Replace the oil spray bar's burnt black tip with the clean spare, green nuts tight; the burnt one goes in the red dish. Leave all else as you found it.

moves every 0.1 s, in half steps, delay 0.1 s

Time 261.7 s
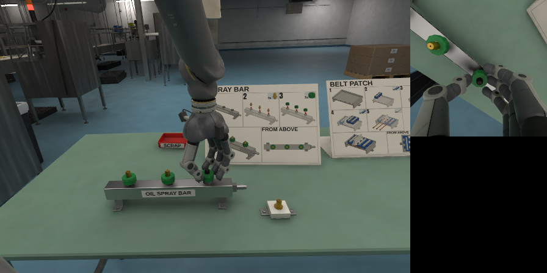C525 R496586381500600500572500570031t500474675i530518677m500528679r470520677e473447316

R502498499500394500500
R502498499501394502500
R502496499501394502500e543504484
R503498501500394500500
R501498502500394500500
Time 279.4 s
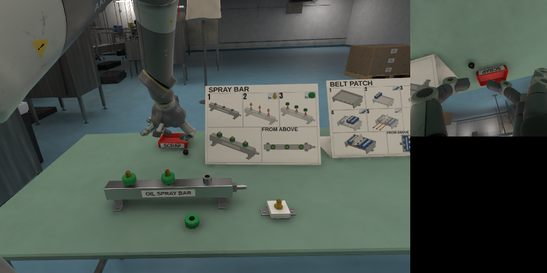C525 R468587442503587549406485532031t500471658i530620661m500526660r470625657e483468331

R511526528475474500500
R512528527475474500500
R510528527477474499500
R509526525479476500500
R508526523479478500500
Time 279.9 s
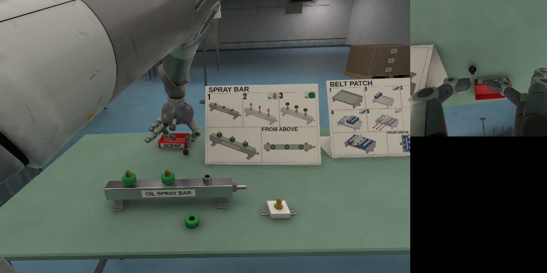C525 R471595449495596527401491512030t500472658i530620661m500526660r470625657e489491340

R509532520484482500500
R510542522491488500500
R511546521496494500500
R510546515
R506538511
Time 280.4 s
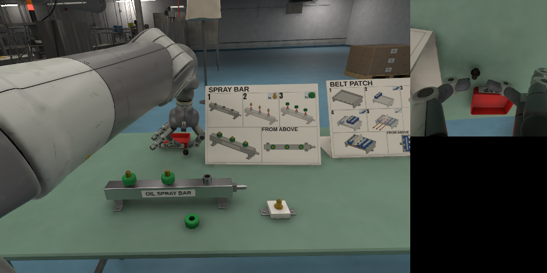C525 R473605455490599513400490498030t500472658i530620661m500526660r470625657e477515349

R506528506
R503516505
hold
hold
hold
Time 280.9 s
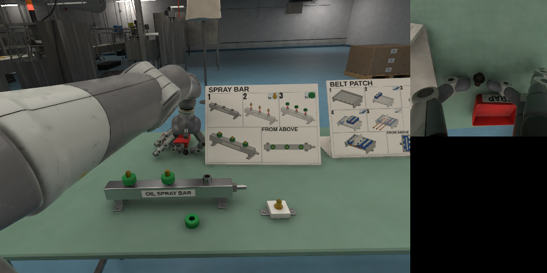C525 R474612456491599513400491498030t500472658i530620661m500526660r470625657e471525350

hold
R500502500
R500504500t500499500m500499500
Rt500504500m500495500
hold
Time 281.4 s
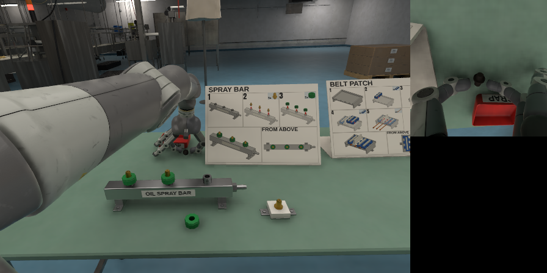C525 R474612457491599514400491498030t500472658i530620661m500525660r470625657e471525350

Rt500504500m500495500
Rt500503500m500495500
Rt500503500m500495500
Rt500503500m500495500
Rt500504500m500495500
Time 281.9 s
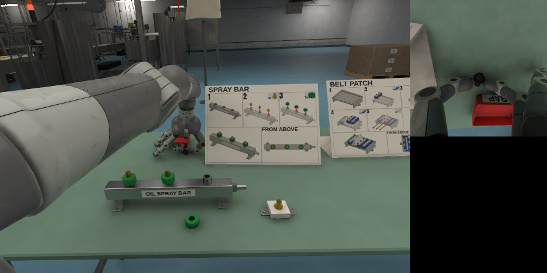C525 R474612457491599514400491498017t500477658i530620661m500517660r470625657e471525350

Rt500504500m500495500
Rt500504500m500495500
Rt500501500m500495500
R500502500t500500499i500504496m500498498r500499501
R500504500t500502498i500501499m500496497r500494505
R500506500i500496503m500496497r500493506
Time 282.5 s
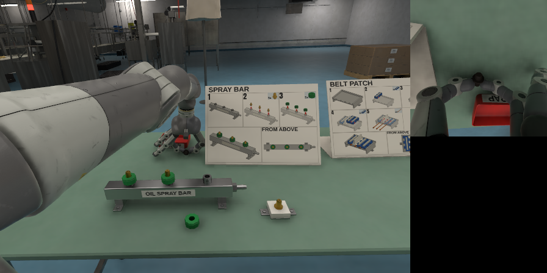C525 R474612456491599514400491498009t500480658i530620662m500512660r470625657e471525350

R500506500t500504499i500494505m500495498r500493506
R498506501i500494505r500492506
R498508501i500496503r500492506
Rr500492506
R499506498i500496503m500494498r500492505
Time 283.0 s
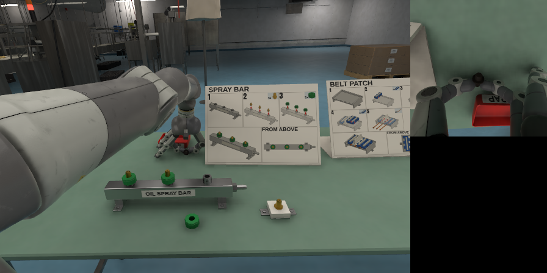C525 R474612457491599514400491498008t500481657i530612667m500512659r470614666e470527351

Rr500492505
R500506500
Rr500493504
hold
hold
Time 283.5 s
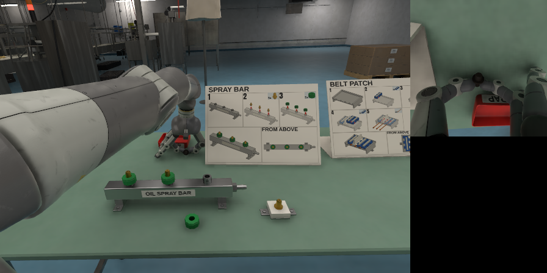C525 R474612457491599514400491498008t500481657i530611668m500512660r470604672e470527351

R500496500r500497501
R500484500
R498468501501500497500t500503499r500497501
R494456501502500499500r500496501
R490456503507504501500
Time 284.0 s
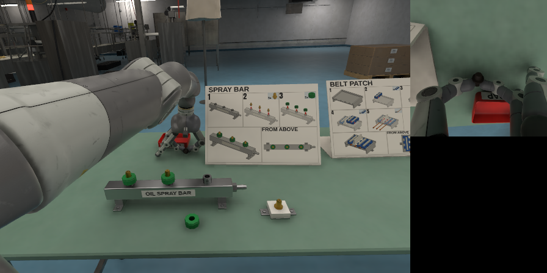C525 R474609457491599514400492498008t500481658i530609670m500512660r470598675e472522350

R490464503513506502500
R491464500515506503500
R483468511520508503500
R472476533527512504500
R466488547529514503500
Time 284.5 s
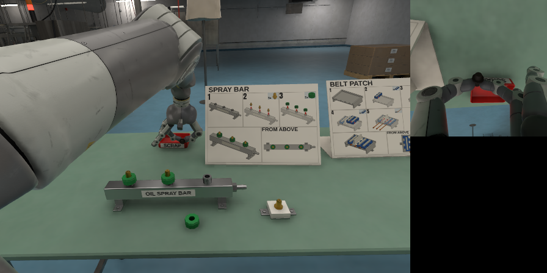C525 R471598459492596526400490503008t500481658i530609670m500512660r470594676e482503346

R467496552530514502500
R467502549530514502500
R469502544528512501500
R474500541525510500500
R477500537522510499500
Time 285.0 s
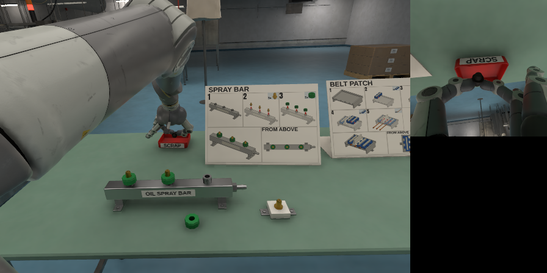C525 R462597472495585552402487513008t500481658i530609670m500512660r470594676e479500346

R480500531518508500500
R482500526511504499500
R490500519504502500500
hold
hold
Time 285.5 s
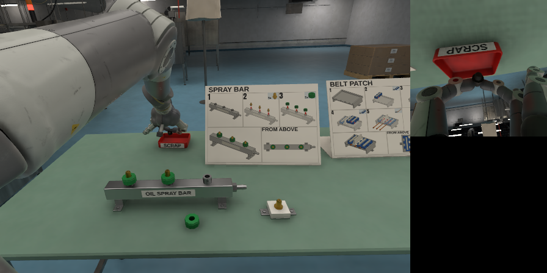C525 R457597480499578562403485517008t500481658i530609670m500512660r470594676e472502349

hold
R500518500
R500534500
R500540500e501528502
R500530500502500499500e503526505
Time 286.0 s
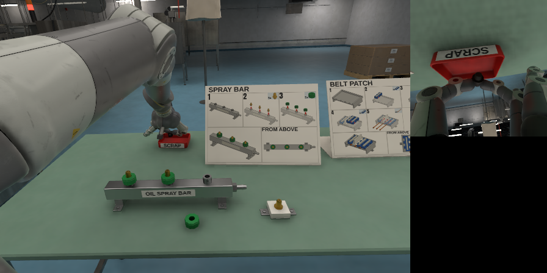C525 R457601481499578562403485517008t500481658i530609670m500512660r470594676e472505349

R500524500e501520502
R500516500t500502499m500496498e495510503
R499510498t500501499m500499499
Rt500499500m500501500
Rt500498500m500502500
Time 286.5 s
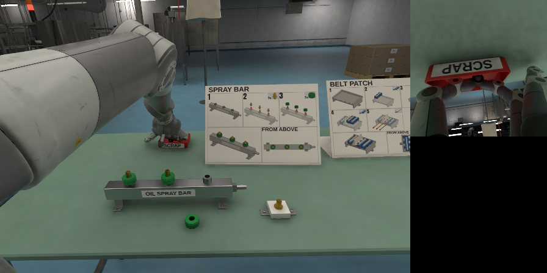C525 R457607481499578563403485517008t500480658i530609670m500512660r470594676e471509350

Rt500496500i500501499m500504500r500502499
Rt500496500i500508494m500508500r500516492
Rt500498500i500512491r500520489
R500500500
Ri500509493r500516489
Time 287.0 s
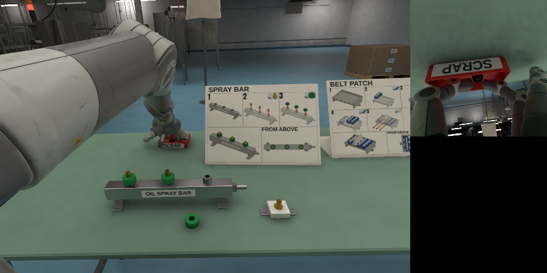C525 R457607481499578563403485517019t500477658i530615665m500519660r470607670e471509350

Ri500506495r500511492
R500496500r500509493
R500482500i500503497
R502464499r500503497
R502444495499504503500
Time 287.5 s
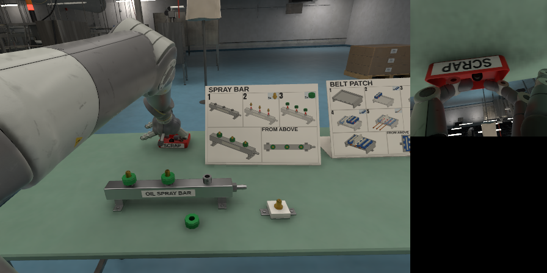C525 R457606481499578563403485517020t500477658i530624658m500520660r470623659e471508350

R501428488500508504500
R501432468503516510500r500503497
R502444444504524516500
R502458428505526518500
R504468423505526518500
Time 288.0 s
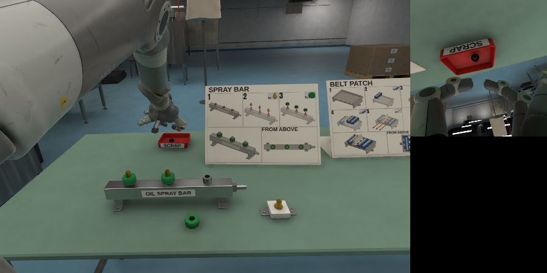C525 R457589474501576565407477528020t500477658i530624657m500520660r470622659e471487345

R505476429504524516500
R504480439502522512500
R503484442502520512500
R503480437503522514500
R504476432504524516500
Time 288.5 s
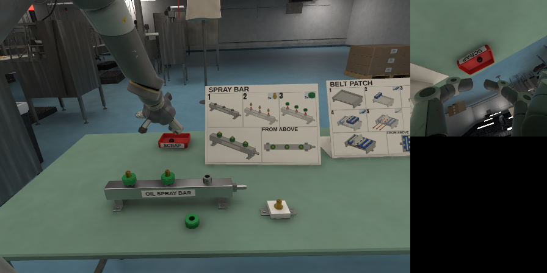C525 R458582455504573568420461546020t500477658i530624657m500520660r470622659e449464335

R506472426505524518500
R507474424507524517500
R504476427506524515500
R503478437506522515500
R502482449505516513500
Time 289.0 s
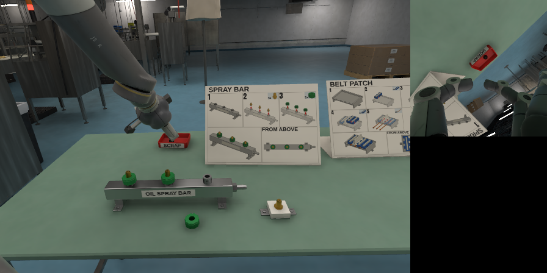C525 R460574435508570571440446559020t500477658i530624657m500520660r470622659e431453323

R502488458503512510500
R501492472503526523500
R499498489505550552500
R502500499508566570500
R503500501509572577500
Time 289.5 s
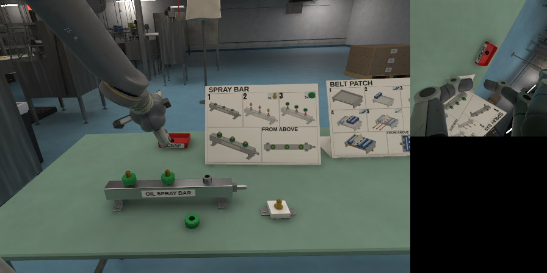C525 R460571425509568573475431568020t500477658i530624657m500520660r470622659e431447317

R498500501508572579500
R498500501509570577500
R500498500506554558500
R499498498503524528500
hold
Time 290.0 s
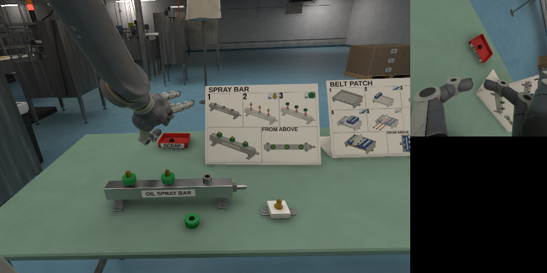C525 R460571425509569572565441548020t500477658i530624657m500520660r470622659e443445317

hold
hold
Rt500498503m500503503
R500500500t500483514m500517513
Rt500461521m500543520
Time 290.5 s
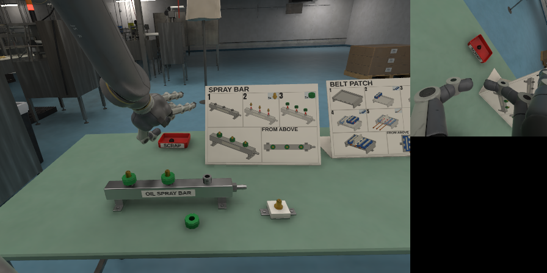C525 R460571425509568573567442546021t500476658i530624657m500521661r470622659e444444317

Rt500444516m500557515
Rt500446506m500551505
Rt500467499m500531497
Rt500481496
Rm500505499
